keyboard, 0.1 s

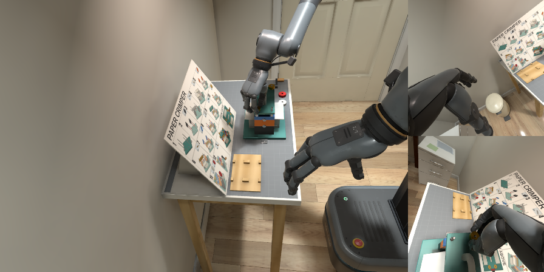R 100 667 812, 5 100 5, -69 7 -72, 17, tips 15 29 123, 25 62 125, 6 62 124, -13 41 59. L 161 450 335, 0 100 0, 100 0 -9, 96, tips 17 13 122, 29 -106 123, 6 -107 125, -18 -107 121. Base. Camera 1609, -9 69 72, 99 14 0

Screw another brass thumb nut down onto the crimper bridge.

R> k1 e10 j1 x15
